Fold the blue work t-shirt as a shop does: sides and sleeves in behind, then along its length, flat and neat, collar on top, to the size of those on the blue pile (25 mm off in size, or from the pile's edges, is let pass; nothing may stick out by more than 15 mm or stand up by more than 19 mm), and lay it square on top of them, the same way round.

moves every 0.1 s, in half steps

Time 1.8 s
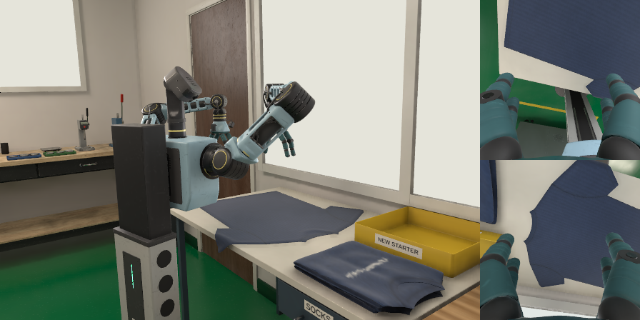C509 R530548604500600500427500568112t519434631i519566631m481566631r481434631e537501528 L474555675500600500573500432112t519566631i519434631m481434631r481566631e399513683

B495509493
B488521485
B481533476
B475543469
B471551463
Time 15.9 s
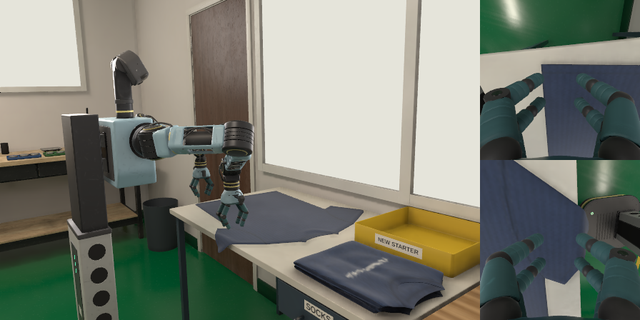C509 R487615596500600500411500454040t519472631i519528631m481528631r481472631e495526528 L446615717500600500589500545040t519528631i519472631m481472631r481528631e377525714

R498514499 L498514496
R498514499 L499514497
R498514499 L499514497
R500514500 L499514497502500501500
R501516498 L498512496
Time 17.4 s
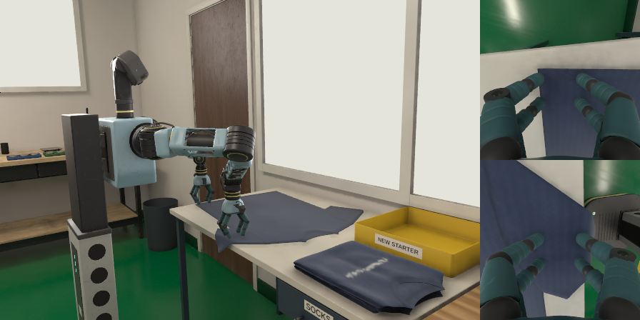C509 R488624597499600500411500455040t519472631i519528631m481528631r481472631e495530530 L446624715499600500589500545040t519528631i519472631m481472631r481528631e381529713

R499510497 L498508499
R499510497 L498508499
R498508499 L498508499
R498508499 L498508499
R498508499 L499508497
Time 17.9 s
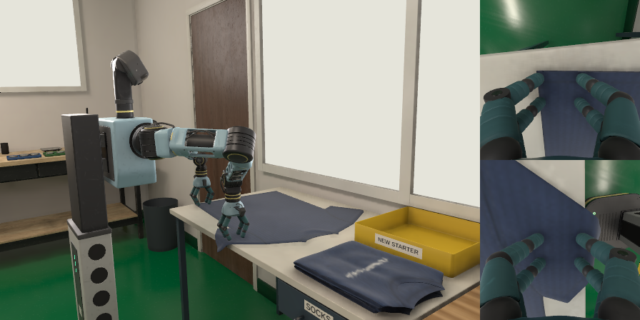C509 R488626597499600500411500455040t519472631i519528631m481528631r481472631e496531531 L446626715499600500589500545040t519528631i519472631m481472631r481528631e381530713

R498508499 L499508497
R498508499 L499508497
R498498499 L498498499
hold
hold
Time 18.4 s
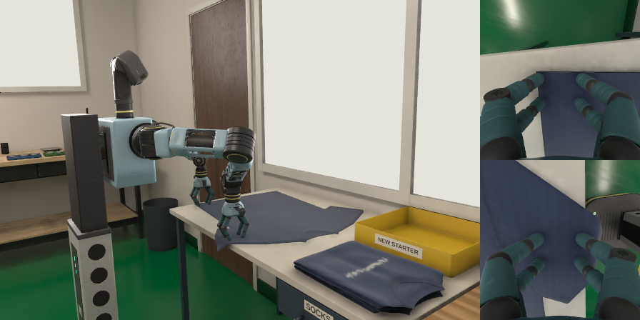C509 R488626597500600500411500455040t519472631i519528631m481528631r481472631e496531531 L446626715500600501589500545039t519528631i519472631m481472631r481528631e381530713

hold
R498500499
Lt500501500
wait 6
Rt500500499
hold
R500502500 L500502500
R498504499r500501500 L498504499
Rt500500501
L498504499
R500504500i500501500
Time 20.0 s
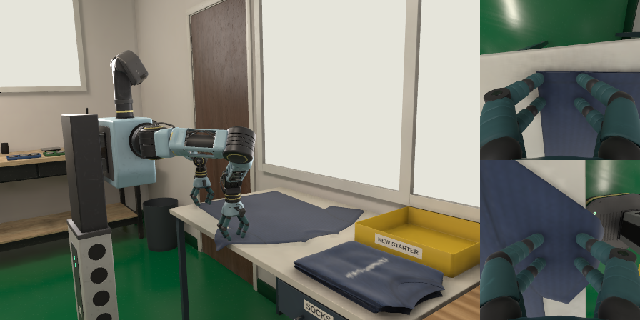C509 R488626597500600500411500455040t519472631i519528631m481528631r481472631e496532531 L446626715500600501589500545040t519528631i519472631m481472631r481528631e381530713

hold
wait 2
Rt500505500i500495500m500495500r500505500 L501504498t500495500i500505500m500505500r500495500
R503504499 L503504499
R504504501t500505500r500505500 L504504501t500495500i500505500m500505500
R506504502t500505500i500495500m500495500r500505500 L503504502t500495500i500505500m500505500r500495500
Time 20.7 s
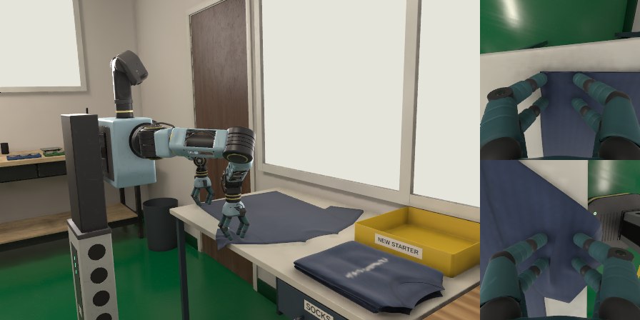C509 R489626597500600500411500455031t519477631i519524631m481524631r481476631e496532531 L447626716500600501589500545031t519523631i519477631m481476631r481524631e382531713

R506504502t500505500i500495500m500495500r500505500 L503504502t500495500i500505500m500505500r500495500
R506504502t500505500m500495500r500505500 L503504502t500495500i500505500m500505500
R506506502t500505500i500496500m500495500r500505500 L503504502t500496500i500505500m500505500r500496500
R504504501t500505500i500496500m500495500r500505500 L503504502t500496500i500505500m500505500r500496500
R504504501t500505500i500496500m500495500r500505500 L505504503t500496500i500505500m500505500r500496500
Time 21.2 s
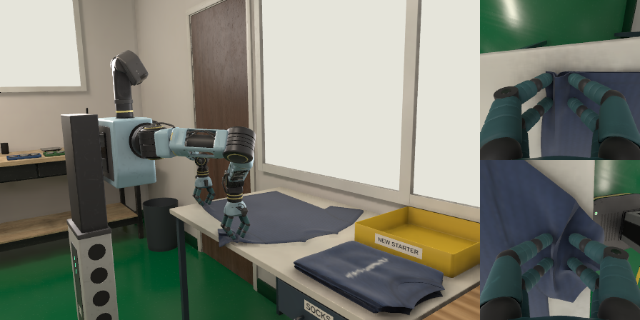C509 R490626598500600501411500455018t519484631i519518631m481517631r481483631e496532532 L449626716500600501589500545017t519517631i519483631m481483631r481518631e383531713

R504504501t500505500i500496500m500495500r500505500 L505504503t500496500i500505500m500505500r500496500
R505506503t500505500i500496500m500495500r500505500 L505506503t500496500i500505500m500505500r500496500
R505504503t500505500i500496500m500495500r500505500 L503506502t500496501i500505500m500505500r500497501
R505504503t500505500i500496500m500495500r500505500 L503504502t500496501i500505500m500505500r500499501
R506504502t500504500i500502500m500496500r500504500 L505506503t500496500i500505500m500505500r500502501
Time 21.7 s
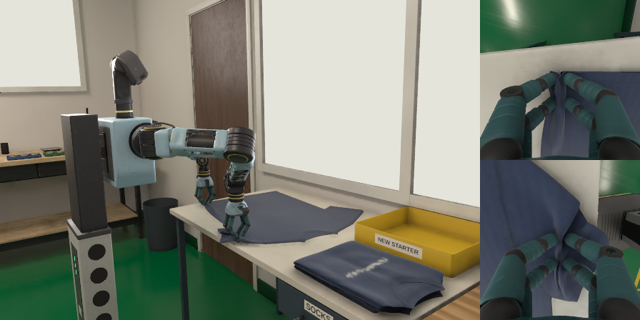C509 R491626598500600500411500455006t519491631i519513631m481511631r481490631e496532532 L450626717500600501589500545007t519511631i519488632m481489631r481514631e384531712

Rt500505500m500495500r500504500 L503506502t500494500i500506500m500505500
R502506501t500504500m500495500r500504500 L502506501t500494500i500507499m500506500
Rt500505500m500495500r500505500 Lt500497500i500502499m500506500r500502500
R500506500t500505500m500494500r500505500 L500506500t500500499m500506499
Rt500505500m500499500r500504500 Lt500498499i500504498r500499500
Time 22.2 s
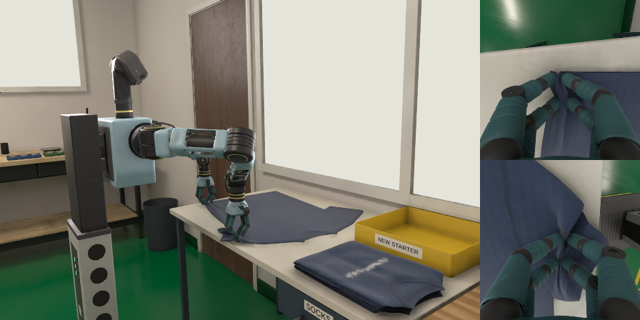C509 R492626599499600501411500455003t519497631i519516631m481509632r481492632e496532533 L450626717500600501589500545005t519509632i519488632m481495632r481516631e385532712

R500504500t500510495i500484494m500482491r500517491 Lt500487494i500521491m500517491r500482493
R500506500498500499500t500519487i500468483m500467478r500532478 L498504499t500476488i500535479m500530479r500468483
Rt500526480i500459472m500457466r500541466 Lt500471481i500542468m500537468r500460472
R498504499i500460473r500541467
hold
Li500540468
hold
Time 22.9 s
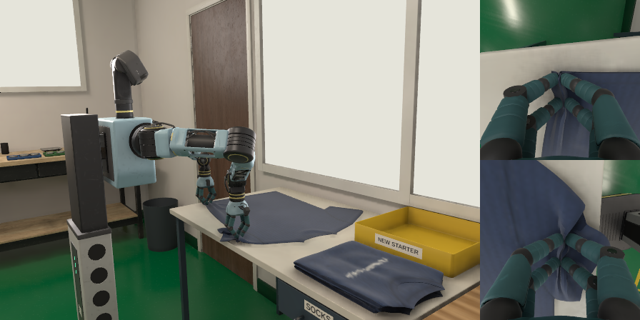C509 R492626599500600500411500455000t518498630i519514630m481508632r481493632e496532533 L451626717500600501589500545000t519507631i519492631m481497631r481513630e385532712

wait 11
R498496499 L497496501
R497490498 L496488499498500499500
R492486495 L492486495
R485486490 L485486490
R477488485 L477490485
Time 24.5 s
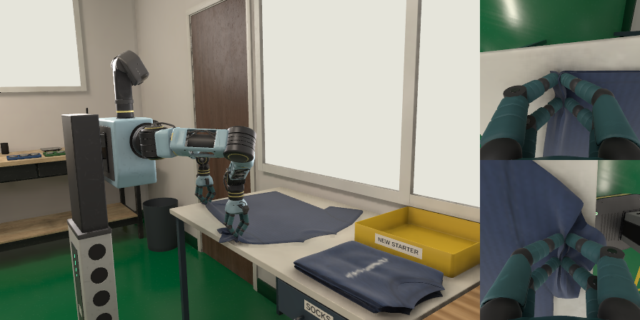C509 R491624598500600500411500455000t518498630i519514630m481508632r481493632e496531532 L449624717500600500589500545000t519507631i519492631m481497631r481513630e383531713

R471492479 L470490480
R466492475 L465492477
R461494475 L461492475
R458496473 L458494473
R455498470 L455496470e458506509
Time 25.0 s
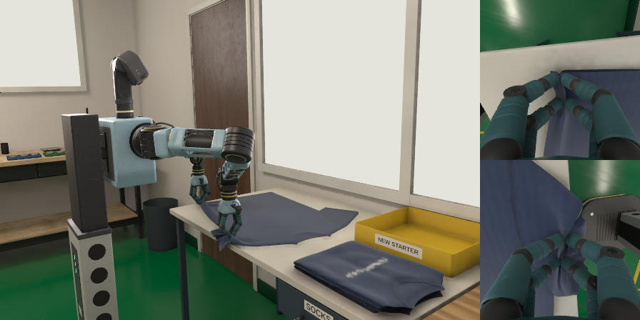C509 R484623593500600500411500455000t518498630i519514630m481508632r481493632e494531527 L442623712500600500589500545000t519507631i519492631m481497631r481513630e377529714

R453498469e489516473 L453500469e458510509
R451498468 L451500468
R451500468 L451500468
R454500468 L453500469
R456500469 L455500470
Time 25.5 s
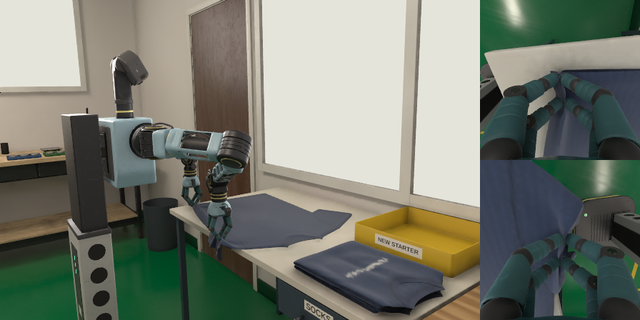C509 R475623587500600500411500455000t518498630i519514630m481508632r481493632e492533521 L433623706500600500589500545000t519507631i519492631m481497631r481513630e368530715

R456500472 L458500470
R460500474 L461500472e465512499
R463500476 L463498476
R468500479e490512482 L468498479
R475500484e490514482 L475498484
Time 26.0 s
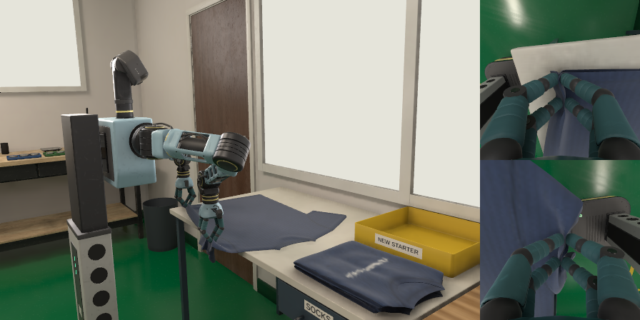C509 R467623582500600500411500455000t518498630i519514630m481508632r481493632e490535517 L426623701500600500589500545000t519507631i519492631m481497631r481513630e360531715

R482500488 L483500489
L490500493
hold
hold
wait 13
R506488502 L502496501499500502500
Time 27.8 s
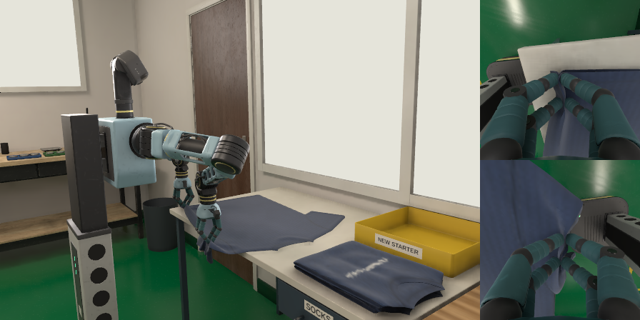C509 R466623581500600500411500455000t518498630i519514630m481508632r481493632e489536516 L424623700500600500589500545000t519507631i519492631m481497631r481513630e359531715

R514478507499500502500 L506492502498500503500
R524466511498500503500 L509486504
R529462514 L513484506498500506500
R532458516497500505500 L514484507498500506500
R537456517497500505500 L516482508498500506500
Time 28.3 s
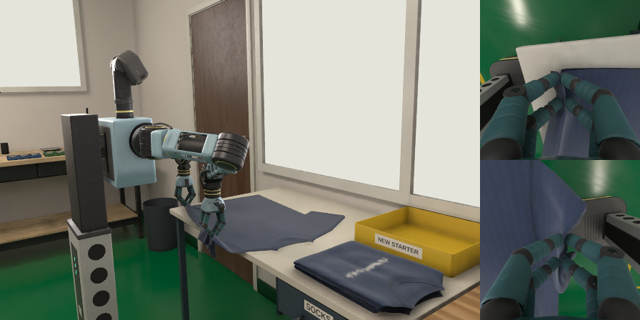C509 R470617584498600499411498455000t518498630i519514630m481508632r481493632e489534515 L426621701497600498589503545000t519507631i519492631m481497631r481513630e361531715

R540454519496500507500 L516482508497500505500
R542454520496498507500 L518482509496500507500
R545454522496498507500 L518482509496500507500
R548456525496500507500 L521482509497500508500
R552458527496500509500 L522484510497500508500
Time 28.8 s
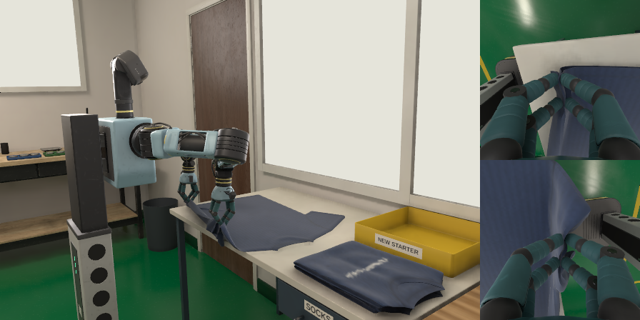C509 R479608588493600496411492454000t518499630i519514630m481508632r481493632e491530517 L430617703492600496589509545000t519507631i519491631m481497631r481513630e366530715

R553462525496500509500 L524484511496500509500
R554468528496500509500 L524488511496500509500
R555474529496500509500e515484539 L524490511495500508500
R557482530496500509500 L524494511495500508500
R558492528495500508500 L526496512495500508500
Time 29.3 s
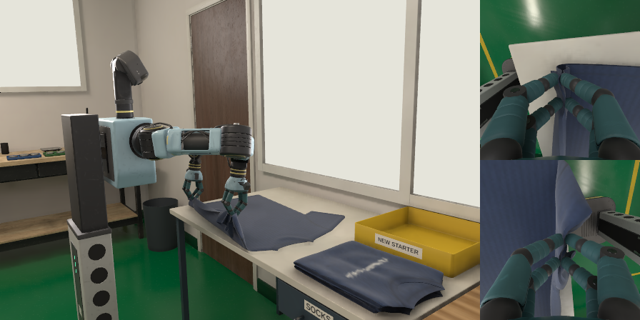C509 R490602594486599493412484455000t518499630i519514630m481508632r481493632e493527524 L435615705486599493588516545000t519507631i519491631m481497631r481513630e373529715

R558502528495500508500 L523500513496500509500
R556512527495500508500 L523504513496500509500
R556520527497500508500 L524506511496500509500
R555528526497500508500 L524508511496500509500
R553534525497500508500t500525482 L524510511497500508500
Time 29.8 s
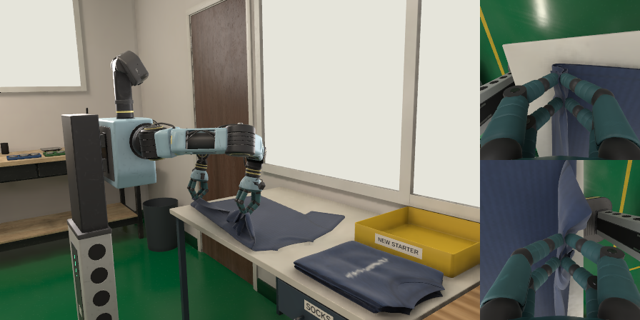C509 R502604599479597489414477456000t518499630i519514630m481508632r481493632e496529534 L440616708479597489587524544000t519507631i519491631m481497631r481513630e381531713

R550538526496500507500 L521514511497500508500
R548542525497500505500 L521516509496500507500
R547544523497500505500 L519516508496500507500
R543544521497500505500 L518516509496500507500
R540544519497500505500 L516516508498500506500
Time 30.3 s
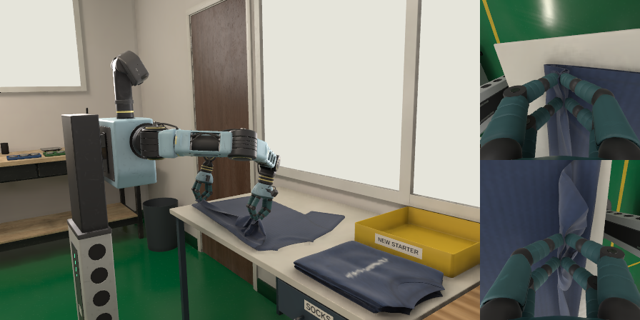C509 R512612605474596486415470456000t518499630i519514630m481508632r481493632e498534546 L444619710474595486585530543000t519507630i519492631m481497631r481513630e389534710

R535544516497500505500 L514516507498500506500
R532542516 L514514504
R529540514499500502500 L512512503498500503500
R523534513499500502500 L509512504498500503500
R514524507
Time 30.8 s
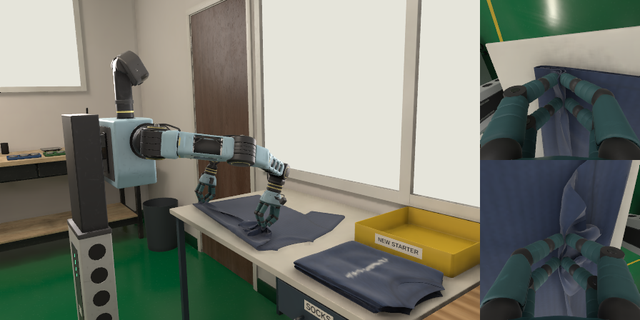C509 R519621608470594484416466457000t518499630i519514630m481508632r481493632e497540556 L448622712470594484584534543000t519507630i519492631m481497631r481513630e395538707

L502504501
hold
hold
R498498499
hold
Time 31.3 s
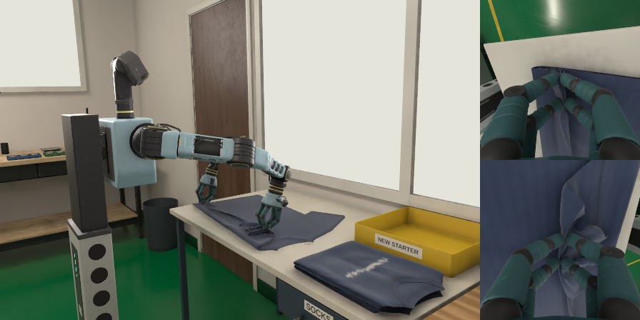C509 R520623609470594484416466457000t518499630i519514630m481508632r481493632e496541558 L448623712470594484584534543000t519507630i519492631m481497631r481513630e396538707

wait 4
R501498498t500522484i500463476m500461470r500538471 L500498500t500475484i500537472m500533472r500465476
Rt500506494i500478489m500478486r500520487 Lt500490493i500520487m500516488r500480489
R502498501t500485500i500501499m500505497r500493498 L502496501t500511500i500494498m500489499r500503499
R502498501t500476501i500512501m500518499r500481499 L502496501t500519501i500483500m500477501r500513501
R502496501t500475502i500516502m500520500r500479500 L504496501t500521502i500480501m500476501r500516502
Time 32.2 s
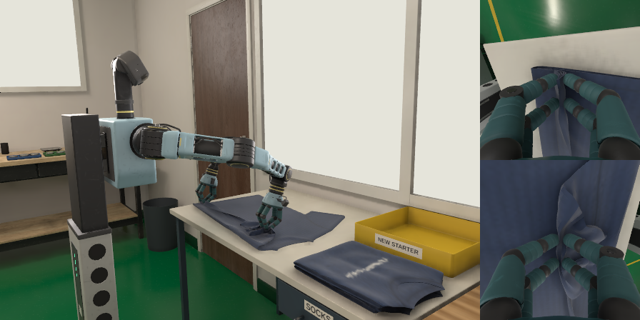C509 R520622609470594484416466457011t518487630i519514629m481512630r481488630e496541559 L448623712470594484584534543011t519515630i519488630m481489630r481515629e397538707

R503496499t500485501i500514502 Lt500514501
R504496501t500496500i500506500m500507500r500493500 L503498499t500504500i500493500m500493500r500506501
Rm500501500r500499500 L502496501m500499500
R502496501 L503496502i500501500
R502496501499502502500 Lt500499500r500499500
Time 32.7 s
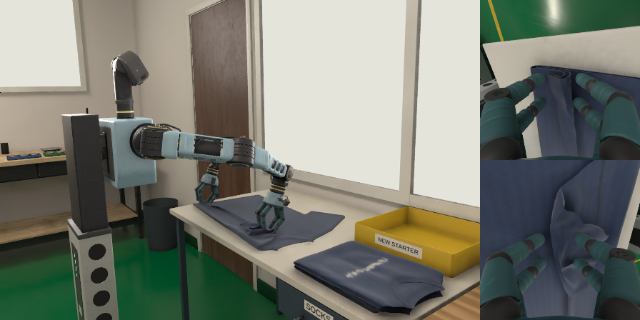C509 R521622609470594484416466457037t518473631i519526631m481527631r481473631e496541560 L449622713469594484584534543038t519527631i519473631m481473631r481527631e398539706

R502496501 L503498499
R503498502 L503498499
R502498501 L503496502
R503496499
L502496501
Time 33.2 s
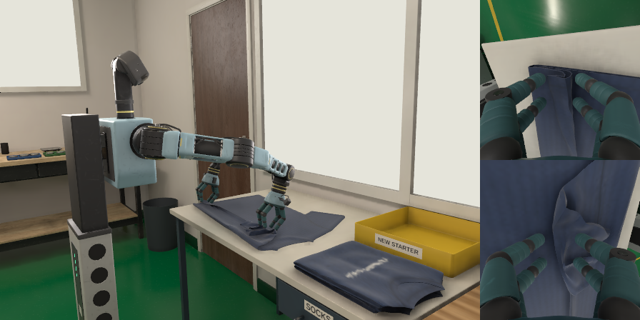C509 R522622610469594484416465458037t518473631i519526631m481526631r481474631e495542562 L450622713470594484584534543036t519526631i519474631m481473631r481526631e399539705

hold
R498498499
hold
hold
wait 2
R487486494505498492500t500496500i500504500m500504500r500496500 L498498496504502493500
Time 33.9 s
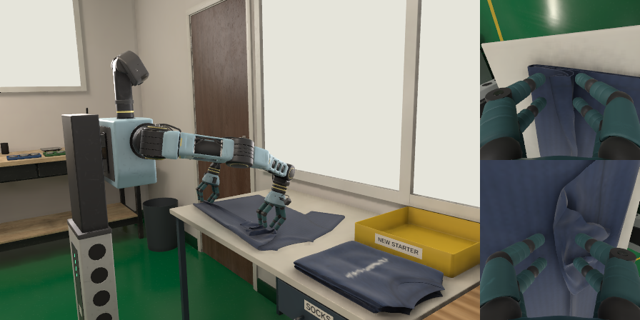C509 R523621610469594484416465458037t518473631i519527631m481526631r481474631e495542562 L451622713470594484584534543036t519526631i519474631m481473631r481526631e399539705

R473476490511498483500t500488500i500512500m500512500r500488500 L496498495509502487500
R459470485515498474500t500489500 L496498495513502480500
R452470483516500472500 L494496494513500477500
R447478482517500470500e503460418 L496496495513500477500
R445486481517500470500 L498496496510500478500
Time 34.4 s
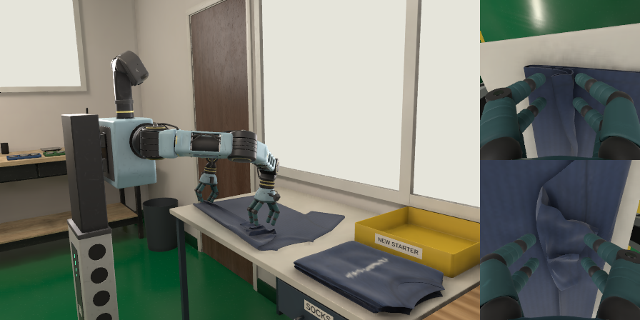C509 R515617607487599493412486455060t518462631i519538631m481538631r481462631e498535546 L451622713482598493588519544036t519526631i519474631m481473631r481526631e392535709

R441492481518500469500 L499498497509500479500
R439496479518500469500 L498498499508500481500
R444500483518500469500 L497498498509500482500
R454502487515500469500 L497498498508500484500e480488508
R467510493514500471500 L498498499508500484500
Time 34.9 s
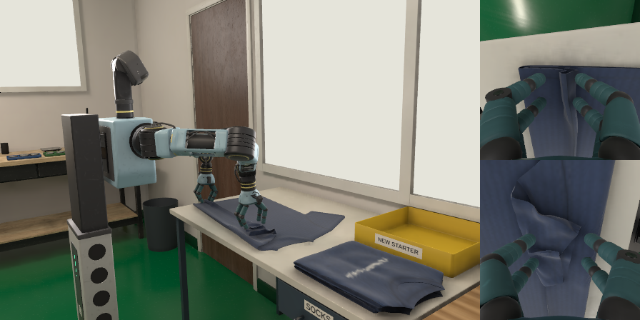C509 R505617604510599505412511454060t518462631i519538631m481538631r481462631e496531532 L451621713495600499589505545036t519526631i519474631m481473631r481526631e385533712

R477516495515500474500 L500498500507500486500
R485520497513500477500 L503498499505500484500
R489520498511500479500 L506498502505500484500
R499516502509500482500 L509498504506500487500
R508508505509500487500 L511500505506500487500
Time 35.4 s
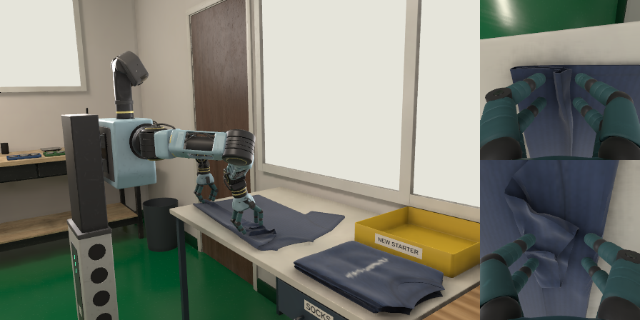C509 R504620604525596513415528456060t518462631i519538631m481538631r481462631e495533529 L452621713505600503589494545036t519526631i519474631m481473631r481526631e381532713

R521504511507500490500 L513500506505500489500
R533502515504500491500e505496515 L514500507505500489500
R543500521503500492500 L514500507505500492500
R548500525 L514500507505500492500
R548500525502500497500 L514500507
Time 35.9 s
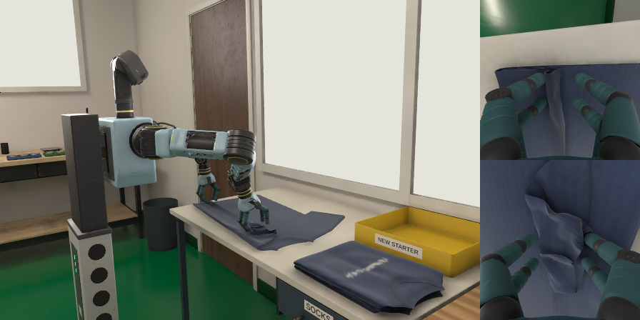C509 R512621608530594515416534457060t518462631i519538631m481538631r481462631e496533532 L456622715511599507589487544036t519526631i519474631m481473631r481526631e381531713

R550500523 L514500507503500495500
R551500524 L514500507
R555498526 L513502506502500497500
R556498527 L513502506501500496500
R556498527 L514502507
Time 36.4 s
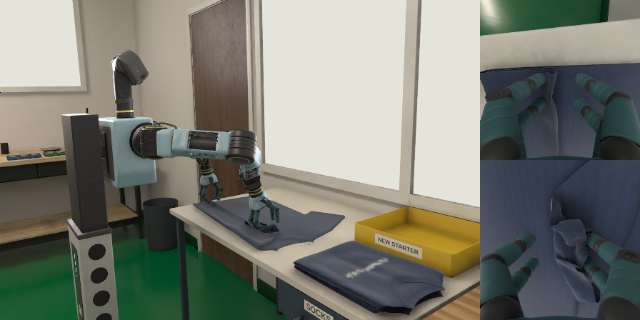C509 R523621614530594516416534457060t518462631i519538631m481538631r481462631e497534537 L459622717514599508588484544036t519526631i519474631m481473631r481526631e383532713

R556500524 L514502507502500497500
R556498524e505502539 L514500507
R554498523 L516500505
R554498523 L516500508
R556496524 L516500508
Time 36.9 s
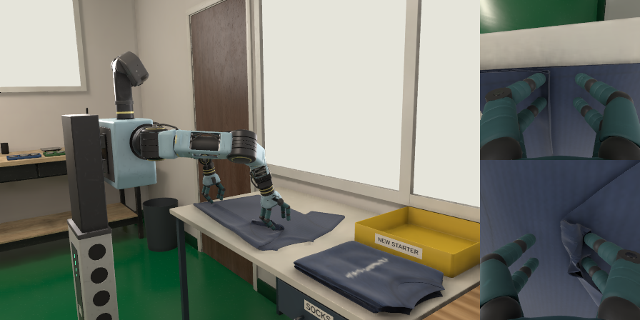C509 R534621619530594516416534457060t518462631i519538631m481538631r481462631e498534544 L462622719515599509588483544036t519526631i519474631m481473631r481526631e385534712

R556498524 L516500508
R556498524 L516500508
R555500522 L516498508
R552498522 L516498508
R551498521 L517498507
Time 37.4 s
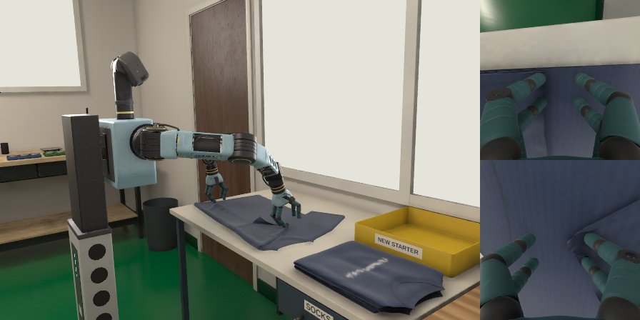C509 R545621624530594516416534457060t518462631i519538631m481538631r481462631e497537552 L466623720515599508588483544036t519526631i519474631m481473631r481526631e388535711

R547498519 L517500507
R546498518 L518500509
R540498516 L519500508
R535498516 L519498508
R529490514 L519492508
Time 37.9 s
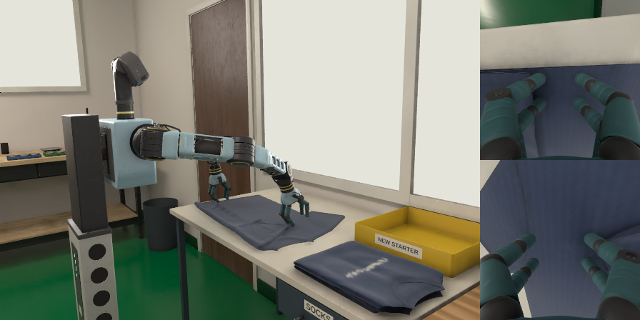C509 R554621628530594516416534457060t518462631i519538631m481538631r481462631e496540560 L470623722514599508588483544036t519526631i519474631m481473631r481526631e392536709

R524484511 L520484510
R521470509 L520470510
R518458509 L522460510
R516448505 L522450510
R513446506 L521446509
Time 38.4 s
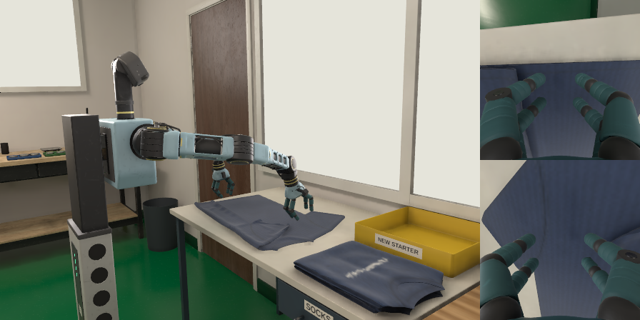C509 R559615630530594516416534457060t518462631i519538631m481538631r481462631e495540564 L475616725515599509588483544036t519526631i519474631m481473631r481526631e395535708

R508458503 L514458507
hold
R498490499
L498496499
hold
hold
